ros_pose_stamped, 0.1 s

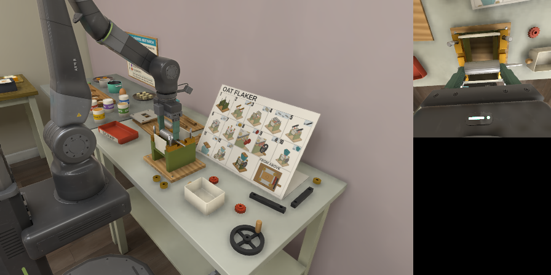R 372 -55 1006, 0 0 -100, 1 -100 0, 81. Base. Camera -84 -776 1431, 59 66 -47, 76 -66 2
pose: {position: {x: 0.3716, y: -0.0546, z: 1.0055}, orientation: {x: -1.000, y: -0.006, z: -0.001, w: 0.001}}
gripper: {position: 0.0807}
base: {forward: 0.0000, left: 0.0000, turn_left: 0.000}

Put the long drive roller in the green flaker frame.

pose: {position: {x: 0.3720, y: -0.0547, z: 1.0022}, orientation: {x: -1.000, y: -0.006, z: -0.001, w: 0.001}}
gripper: {position: 0.0707}
base: {forward: -0.0001, left: 0.0001, turn_left: 0.000}
